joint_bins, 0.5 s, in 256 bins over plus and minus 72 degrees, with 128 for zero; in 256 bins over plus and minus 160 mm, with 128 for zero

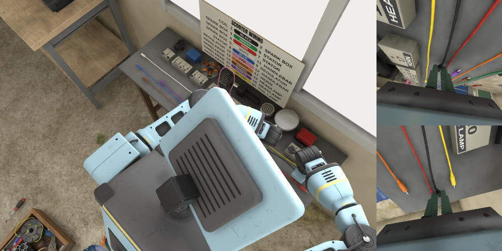R joints 111 33 -110 93 81 -81 -23, 517 -217 45, 2 -23 -97, 100 -6 4, 10. L joints 107 0 -116 69 82 -98 -16, 516 105 29, 1 60 -80, -100 -5 -5, 9. Torso joints 449. Base. Camera 79 -133 1189, 23 35 -91, 70 -71 -10

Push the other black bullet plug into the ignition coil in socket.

129 134 137 154 115 142 190 1 140 159 140 177 121 148 186 0 129 128 128 128
